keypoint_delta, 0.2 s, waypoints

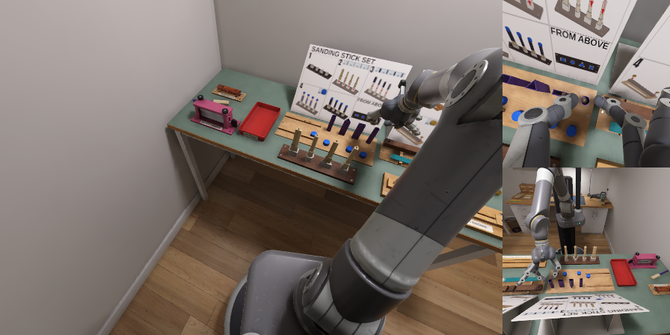R 526 590 639, 14 87 47, 97 -3 -22, 27, tips 0 -26 176, 30 125 157, 0 24 178, -30 125 157. Base. Camera 715, 0 82 58, 100 0 0

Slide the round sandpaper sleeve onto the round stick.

R499511499497500501506499499t500500500i500500500m500500500r500500500 B500500500
